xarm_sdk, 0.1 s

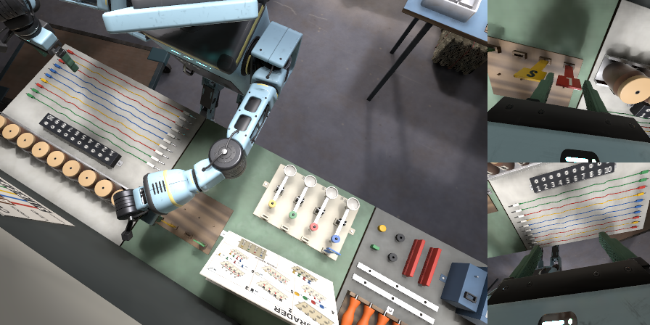R 362 -338 381, 0 0 -100, 0 -100 0, 110. L 628 90 114, 0 0 -100, -1 -100 0, 56. Base. Camera 584 440 1107, -27 -15 -95, -48 88 0
right.set_servo_cartesian([361.7, -337.6, 381.0, -179.9, -0.1, 0.0])
right.set_gripper_position(850)
left.set_servo_cartesian([628.3, 90.1, 113.6, 180.0, 0.1, -0.7])
left.set_gripper_position(433)
base.move(0.0, 0.0, 0.0)

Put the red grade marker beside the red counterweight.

right.set_servo_cartesian([361.5, -337.4, 380.8, -179.9, -0.1, 0.0])
left.set_servo_cartesian([628.2, 90.1, 112.2, 179.8, -0.1, -0.7])
base.move(-0.2, 0.1, 0.0)
